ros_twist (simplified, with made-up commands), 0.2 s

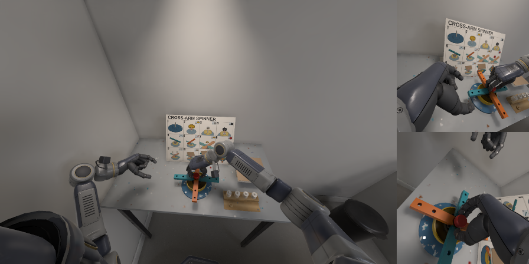R 483 81 95, 0 -1 -100, 1 100 -1, 35, tips 15 22 124, 24 71 125, 7 72 125, -9 40 64, -22 39 58. L 425 282 193, 8 -80 -59, -100 -10 0, 41, tips 15 -8 125, 15 -85 126, 6 -43 74, -10 -41 66, -21 -39 60. Base. Camera 117 15 710, 75 12 -65, 16 -99 0

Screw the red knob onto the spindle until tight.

right_twist: {linear: {x: 0.000, y: 0.000, z: 0.000}, angular: {x: -0.03, y: 0.00, z: 1.97}}
right_gripper: {position: 0.034}
right_thumb: {thumb_x: 0.000, thumb_y: 0.000, thumb_z: 0.000}
right_index: {index_x: 0.000, index_y: 0.000, index_z: 0.000}
right_middle: {middle_x: 0.000, middle_y: 0.000, middle_z: 0.000}
right_ring: {ring_x: 0.000, ring_y: 0.000, ring_z: 0.000}
right_little: {little_x: 0.000, little_y: 0.000, little_z: 0.000}
left_twist: {linear: {x: 0.000, y: 0.000, z: 0.000}, angular: {x: 0.00, y: 0.00, z: 0.00}}
left_gripper: {position: 0.041}
left_thumb: {thumb_x: 0.000, thumb_y: 0.000, thumb_z: 0.000}
left_index: {index_x: 0.000, index_y: 0.000, index_z: 0.000}
left_middle: {middle_x: 0.000, middle_y: 0.000, middle_z: 0.000}
left_ring: {ring_x: 0.000, ring_y: 0.000, ring_z: 0.000}
left_little: {little_x: 0.000, little_y: 0.000, little_z: 0.000}
cmd_vel: {linear: {x: 0.000, y: 0.000}, angular: {z: 0.00}}
